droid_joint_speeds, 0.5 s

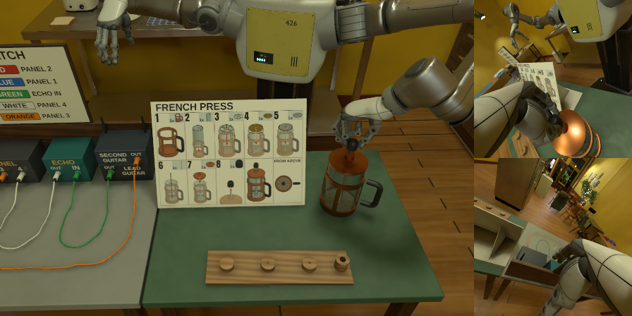R joints -9 89 50 123 -86 94 -150, 381 -411 326, 0 0 -100, 100 0 0, 104, tips 9 -10 133, 25 112 135, 7 113 135, -11 113 131. L joints 111 86 -121 103 -29 63 89, 496 277 230, 0 0 -100, 19 98 0, 19, tips 16 -34 133, 26 -67 135, 7 -70 135, -11 -47 60. Torso joints 668. Base. Camera 1242 218 803, -71 -23 -67, -30 95 -2

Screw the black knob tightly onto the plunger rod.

[0.00, 0.00, 0.00, 0.00, 0.00, 0.00, 0.00, 0.00, 0.000, 0.000, 0.000, 0.000, 0.000, 0.000, 0.000, 0.000, 0.000, 0.000, 0.000, 0.000, -0.10, -0.51, 0.19, -0.41, -0.27, 1.04, -1.43, 0.97, 0.000, 0.000, 0.000, 0.001, 0.000, 0.000, 0.000, 0.000, 0.000, 0.000, 0.000, 0.000, -0.001, 0.000, 0.000, 0.000]
